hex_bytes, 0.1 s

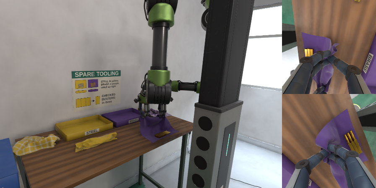R 165 399 1174, 2 100 -6, 27 -6 -96, 0, tips 0 -9 145, 12 3 146, -12 3 147. L 32 375 1075, 4 100 -4, -66 6 74, 0, tips 0 6 146, 12 -4 147, -12 -4 147. Base. Camera 1344, 1 21 98, 100 -4 0

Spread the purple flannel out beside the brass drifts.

8298657DE7CB8167BBFFF8008008008008008008008008008037657BE8177FF800FF6800800800800800800800800800800800800
